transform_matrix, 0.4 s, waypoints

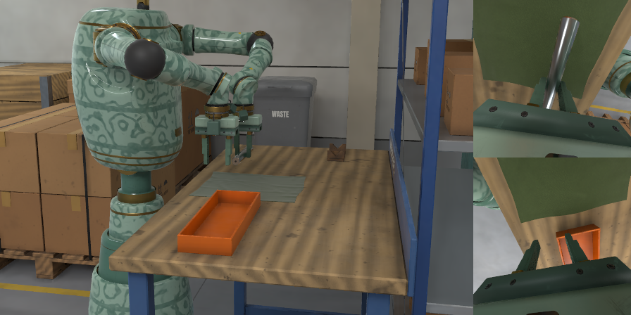R 335 -236 976, 0 -1 -100, 100 0 0, 50. L 358 -4 945, 0 0 -100, -100 0 0, 24. Base. Camera 742 -1811 1359, -21 95 -23, 98 22 0
right matrix: 0.001 1.000 -0.002 0.335 1.000 -0.001 -0.012 -0.236 -0.012 -0.002 -1.000 0.976; gripper: 0.050
left matrix: -0.004 -1.000 0.003 0.358 -1.000 0.004 0.002 -0.004 -0.002 -0.003 -1.000 0.945; gripper: 0.024
base: 0.000 0.000 0.000

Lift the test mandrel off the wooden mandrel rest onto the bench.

left matrix: -0.004 -1.000 0.004 0.359 -1.000 0.004 0.002 -0.003 -0.002 -0.004 -1.000 0.947; gripper: 0.000
base: -0.015 -0.019 0.000
